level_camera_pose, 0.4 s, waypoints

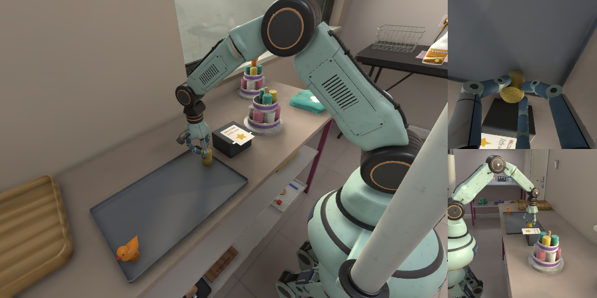R -118 522 617, 1 100 0, -47 0 88, 28, tips 0 -31 146, 7 4 143, -23 16 146. Base. Camera 595, -3 64 77, 100 5 0
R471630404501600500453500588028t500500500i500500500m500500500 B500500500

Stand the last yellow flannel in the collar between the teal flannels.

R471626404501600500453500588012t500508498i496498498m506493498
